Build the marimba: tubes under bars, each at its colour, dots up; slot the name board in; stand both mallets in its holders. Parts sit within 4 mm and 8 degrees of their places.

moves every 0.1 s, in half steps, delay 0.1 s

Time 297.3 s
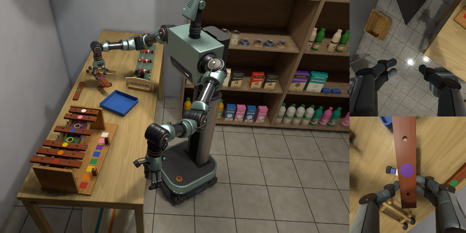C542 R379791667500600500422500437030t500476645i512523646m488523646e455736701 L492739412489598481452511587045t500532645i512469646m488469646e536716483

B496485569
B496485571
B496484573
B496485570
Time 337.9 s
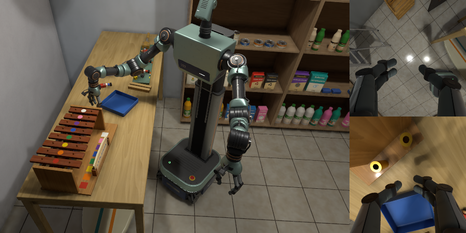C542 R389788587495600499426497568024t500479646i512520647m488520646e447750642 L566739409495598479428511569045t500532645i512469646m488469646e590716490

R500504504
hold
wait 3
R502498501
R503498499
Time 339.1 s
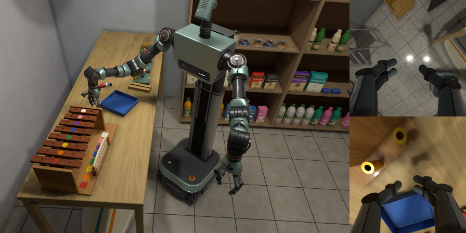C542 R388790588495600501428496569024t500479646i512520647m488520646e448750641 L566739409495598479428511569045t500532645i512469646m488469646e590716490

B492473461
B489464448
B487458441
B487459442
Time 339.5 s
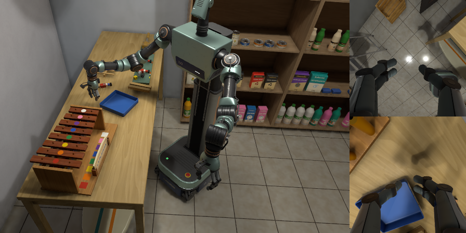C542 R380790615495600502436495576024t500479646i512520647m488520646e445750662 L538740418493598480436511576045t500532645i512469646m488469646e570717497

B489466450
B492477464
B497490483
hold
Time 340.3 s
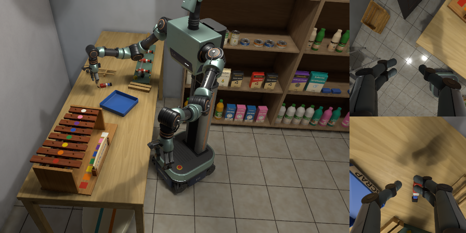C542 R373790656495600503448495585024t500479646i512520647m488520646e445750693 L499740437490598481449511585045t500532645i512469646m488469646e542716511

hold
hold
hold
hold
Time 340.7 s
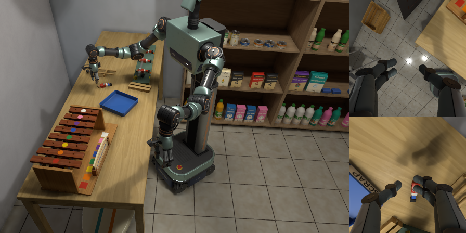C542 R373790658495600502448496586024t500479646i512520647m488520646e445750694 L498739439490598481449512585045t500532645i512469646m488469646e542716511

R498500521501506498500
R491502547502512496500
R485506580500518496500
R480508605501526494500
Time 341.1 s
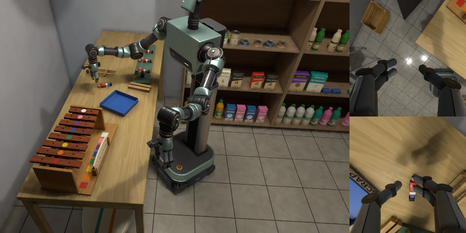C542 R372791662497600503452495588024t500479646i512520647m488520646e444749696 L498739438490598481449511585045t500532645i512469646m488469646e542716511

R477508619501532494500
R476508626500536496500
R478508626499538497500
R480508627498540499500
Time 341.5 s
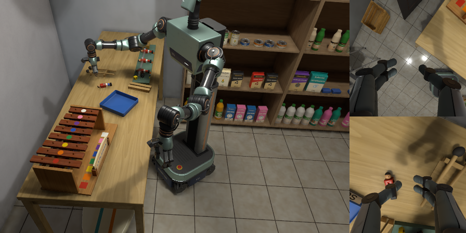C542 R367793687502600504473497596024t500479646i512520647m488520646e442741709 L498739439490598481449511585045t500532645i512469646m488469646e542716511

R484508623498540504500
R488508616497538505500
R492506596497532505500
R494508571498526504500
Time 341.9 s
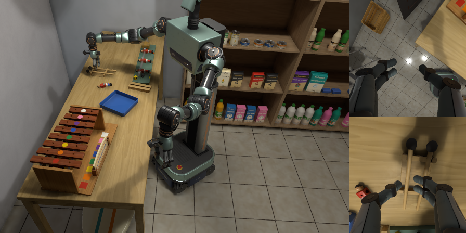C542 R363795713502600501502499600024t500479646i512520647m488520646e441732720 L498739439490598481449511585045t500532645i512469646m488469646e542716511

R497516539501514503500
R500520513
R504514500
hold
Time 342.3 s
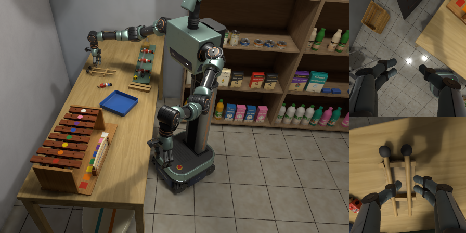C542 R362799723500600500514500599024t500479646i512520647m488520646e441730721 L498739439490598481449511585045t500532645i512469646m488469646e542716511

hold
hold
R502498501
hold
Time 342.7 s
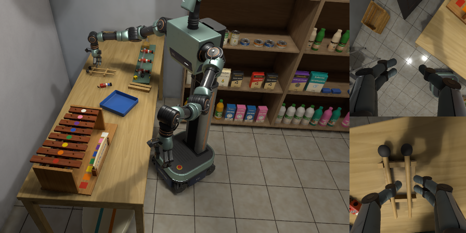C542 R362800723500600500514500599024t500479646i512520647m488520646e441730721 L498739439490598481449511585045t500532645i512469646m488469646e542716511

R503498499
hold
R504500500
R504514502499502502500
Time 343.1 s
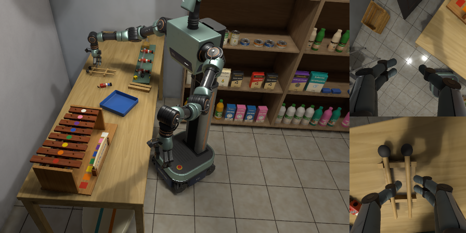C542 R362800723500600500514500599024t500479646i512520647m488520646e441730721 L498739439490598481449511585045t500532645i512469646m488469646e542716511

R502530501t500505500i500496500m500497500
R503532499i500495500m500496500
R504528497t500506500i500495500m500496500
R502516501500500500500t500505500i500495500m500496500
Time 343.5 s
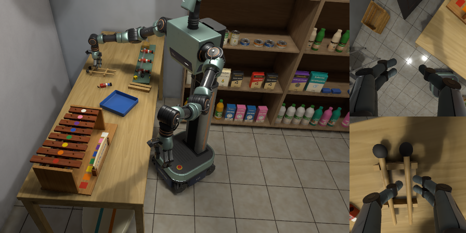C542 R362805723500600500515500599019t500482646i512517647m488518646e441732718 L498739439490598481449511585045t500532645i512469646m488469646e542716511

Rt500505500i500495500m500496500
R503498499t500505500i500495500m500496500
Rt500503500i500500499m500496500
Rt500503499i500497499m500499500
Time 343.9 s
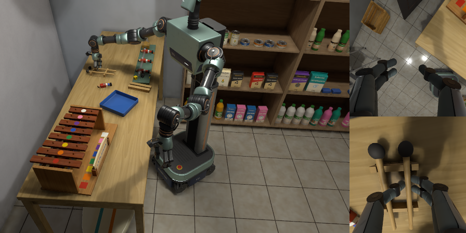C542 R362807723500600500515500599010t500487646i512513647m488514647e440733717 L498739439490598481449511585045t500532645i512469646m488469646e542716511

Rt500506497i500495498m500497499
Rt500509495i500492497m500495497
Rt500509496i500492497m500494497
R504494502i500491497m500493497
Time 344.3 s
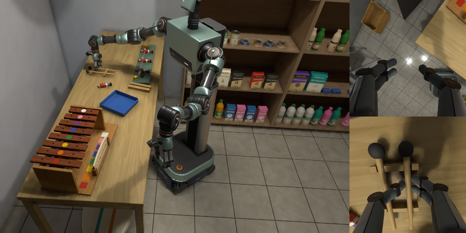C542 R362808723500600500515500599008t500488645i512513647m488514647e440733717 L498739439490598481449511585045t500532645i512469646m488469646e542716511

R504478502
R504458497500498500500
R505442478496490500500
R507436454490482502500
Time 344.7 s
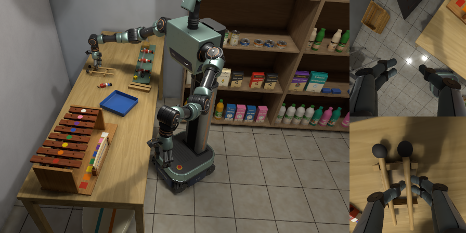C542 R362803723500600500514500599008t500488645i512513647m488514646e441732719 L498739439490598481449511585045t500532645i512469646m488469646e542716511

R510438422485472503500
R514446397479462505500
R518456385476458507500
R519462383475456509500
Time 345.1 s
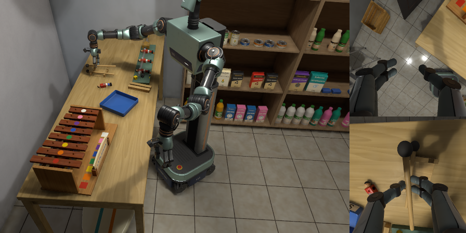C542 R364791707499599489494511599008t500488645i512513647m488514646e443729725 L498739439490598481449511585045t500532645i512469646m488469646e542716511

R521464380474454515500
R524466379474458520500
R527466381473460522500
R527466385472464523500
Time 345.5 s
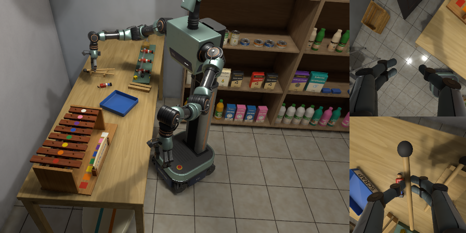C542 R367783680494595470460525588008t500488645i512513647m488514646e445731726 L498739439490598481449511585045t500532645i512469646m488469646e542716511

R529466382470466527500
R530466380470468527500
R530468384470472527500
R528466384468474530500
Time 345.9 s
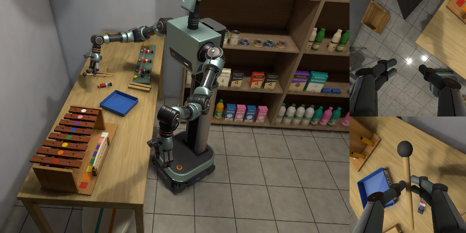C542 R373776653488585449434531568008t500488645i512513647m488514646e448735725 L498739439490598481449511585045t500532645i512469646m488469646e542716511

R533466384467476532500
R533466386467480532500
R536466386465484536500
R540466387464488538500
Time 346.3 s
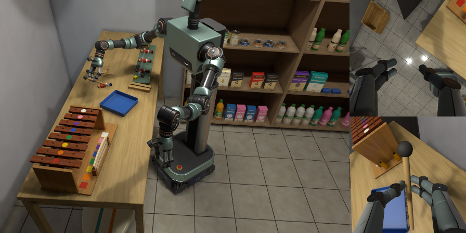C542 R379769627481567428416527547008t500488645i512513647m488514646e452745719 L498739439490598481449511585045t500532645i512469646m488469646e542716511

R542466387461490536500
R540466390461494536500
R539464385461498536500
R535466387462500532500
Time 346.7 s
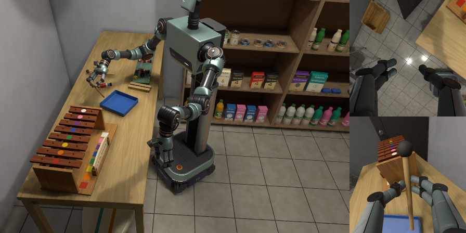C542 R387761602472537412407514535008t500488645i512513647m488514646e462759704 L498739439490598481449511585045t500532645i512469646m488469646e542716511

R535472392465502527500
R536476399473502522500
R530482418480502516500
R521490443485502510500
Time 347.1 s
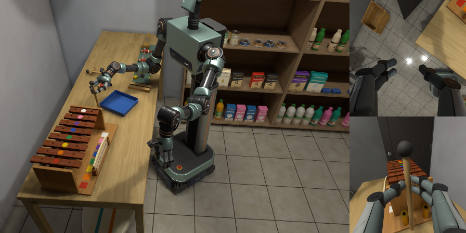C542 R395754577466508406406503534008t500488645i512513647m488514646e477769679 L498739438490598481449511585045t500532645i512469646m488469646e542716511

R513506471493500505500
R506518492
R502514501
hold
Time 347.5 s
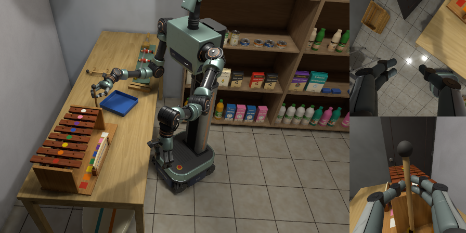C542 R398755569465500406406500535008t500488645i512513647m488514646e482770670 L499739438490598481449511585045t500532645i512469646m488469646e542716511

hold
hold
hold
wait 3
R500498504
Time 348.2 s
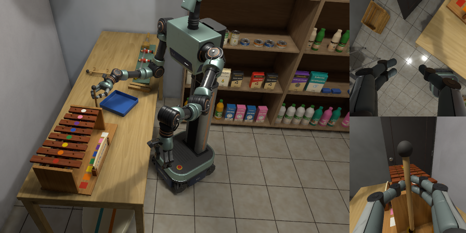C542 R398756569465500406406500535008t500488645i512513647m488513646e482770670 L499739438490598481449511585045t500532645i512469646m488469646e542716511

R499498506
hold
hold
hold
R505502498
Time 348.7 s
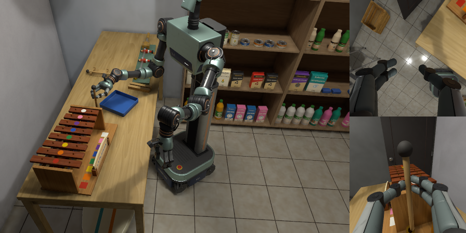C542 R397756569465500406406500535008t500488645i512513647m488513646e481770670 L498739438490598481449511585045t500532645i512469646m488469646e542716511

R508506493
R506510494
R502512501
R501514503
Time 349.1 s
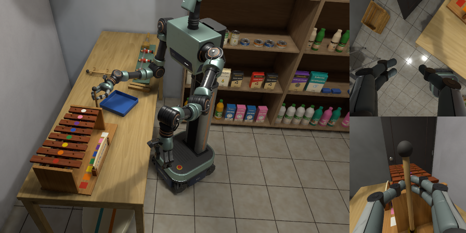C542 R398758568465500406406500535008t500488645i512513647m488513646e483770669 L499739438490598481449511585045t500532645i512469646m488469646e542716511

R500514504
hold
R501500503
hold
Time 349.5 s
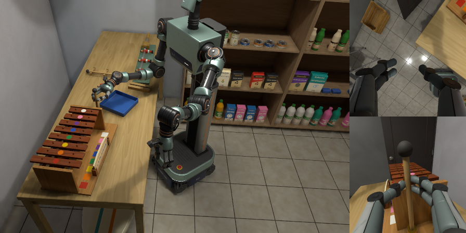C542 R398760568465500406406500535008t500488645i512513647m488513646e483770669 L498739438490598481449511585045t500532645i512469646m488469646e542716511

hold
R497512505496500498500
R495528509493500496500
R495546509
R497554505
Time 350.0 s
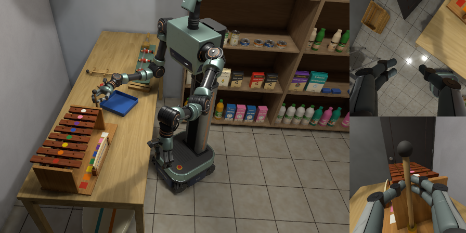C542 R398764568465498406406503535008t500488645i512513647m488513646e483770670 L499739438490598481449511585045t500532645i512469646m488469646e542716511

R501548503
R501532503t500506498i500494498m500495499
R501518503t500502499i500498499m500498499
Rt500499500i500501500m500501500
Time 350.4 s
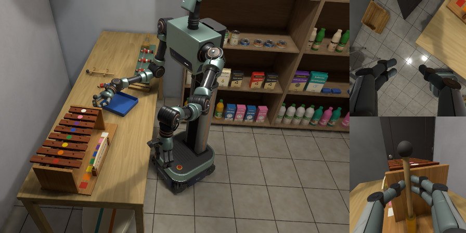C542 R397774569465498406406503535008t500488646i512513647m488513646e483770670 L498739438490598481449511585045t500532645i512469646m488469646e542716511

R501500503t500498500i500502500m500502500
Rt500497500i500503500m500504500
Rt500496500i500504500m500505500
Rt500495500i500504500
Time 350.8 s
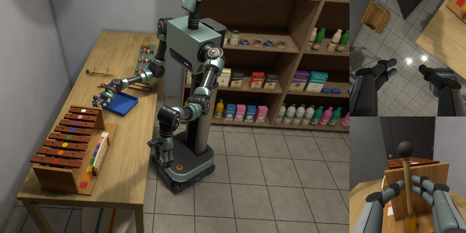C542 R397775569465498406406503535014t500485646i512515647m488516646e482770670 L499739438490598481449511585045t500532645i512469646m488469646e542716511

Rt500496500m500501500
hold
hold
Rm500500501
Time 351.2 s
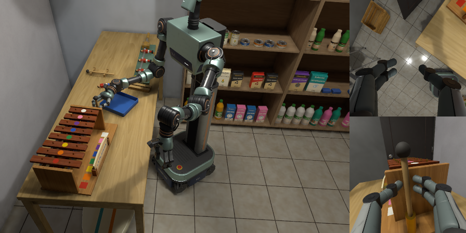C542 R397774569465498406406503535021t500481646i512518647m488519646e482770670 L499739438490598481449511585045t500532645i512469646m488469646e542716511

hold
hold
hold
hold
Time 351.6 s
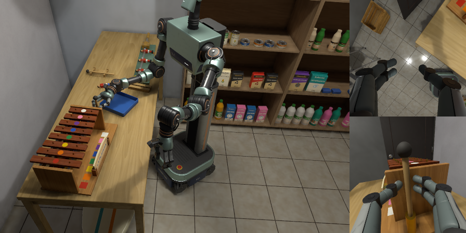C542 R397774569465498406406503535021t500481646i512519647m488519647e482770670 L499739438490598481449511585045t500532645i512469646m488469646e542716511

hold
hold
R508498520501500498500
R514498542
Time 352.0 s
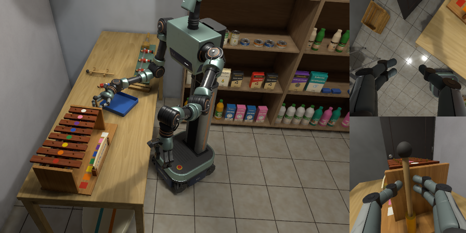C542 R397774569465498406406503535021t500481646i512519647m488519647e482770670 L498739438490598481449511585045t500532645i512469646m488469646e542716511

R515500565502500496500
R509502584506498494500
R492510600512496486500
R474516608519496476500
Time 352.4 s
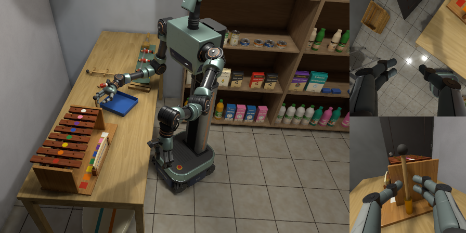C542 R400775584466504406406505534021t500481646i512519647m488519647e485771683 L499739438490598481449511585045t500532645i512469646m488469646e542716511

R460518613525496470500
R453516613529496468500
R453516609532500465500
R453516609536502462500
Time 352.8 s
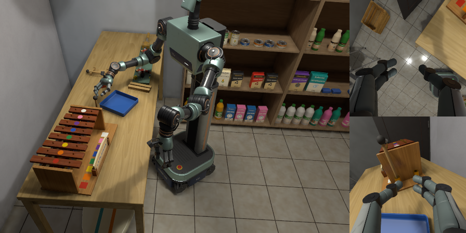C542 R391780608473529408408520534021t500481646i512519647m488519647e473763706 L498739439490598481449511585045t500532645i512469646m488469646e542716511

R457516606537506461500
R458516609537510461500
R460516610537514461500
R462514609537518461500
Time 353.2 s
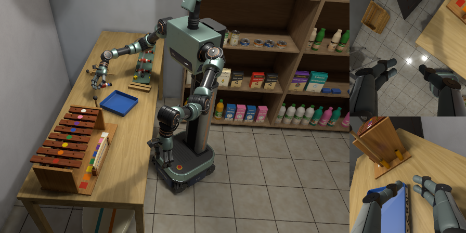C542 R382785632482559422418535546021t500481646i512519647m488519647e460749721 L498739439490598481449511585045t500532645i512469646m488469646e542716511

R462514614539524462500
R464512610537526465500
R465512613538530468500
R467512609537532470500
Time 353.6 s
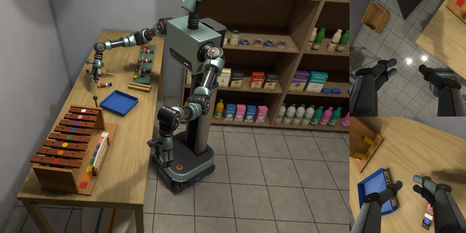C542 R374788654489580441437540566021t500481646i512519647m488519647e452739725 L498739439490598481449511585045t500532645i512469646m488469646e542716511

R468512612536536471500
R471514609535538473500
R473514610536542476500
R475514611535546480500
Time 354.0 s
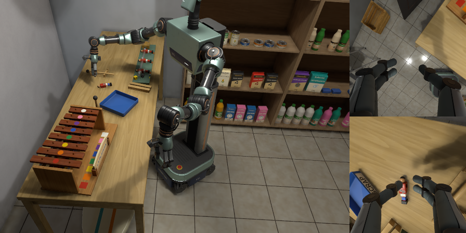C542 R366792682498595470471528591021t500481646i512519647m488519647e446735722 L498739439490598481449511585045t500532645i512469646m488469646e542716511

R480512605533546488500
R483510600532546492500
R487510579527536496500
R491514559521526500500
